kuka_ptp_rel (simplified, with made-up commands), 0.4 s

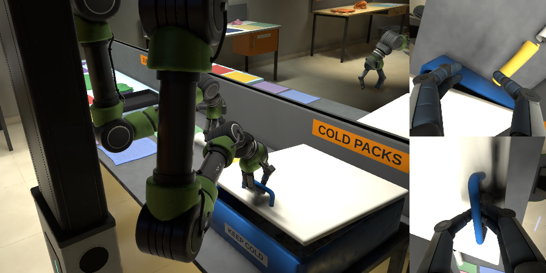R joints -35 -24 124 -34 -56 -137, 387 -90 1041, 24 0 -97, -97 0 -24, 0, tips 0 -5 143, 12 -1 144, -12 -1 145. L joints -1 -6 114 -19 -73 -152, 483 251 1053, 0 0 -100, 88 47 0, 55, tips 0 37 145, 12 -36 146, -12 -35 146. Torso joints 838. Base. Camera -255 -760 1644, 51 75 -42, 82 -58 -4

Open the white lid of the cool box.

R: PTP_REL {A1 -0.20, A2 0.22, A3 1.08, A4 -0.30, A5 -0.75, A6 -0.35}
L: GRIP(55.3)
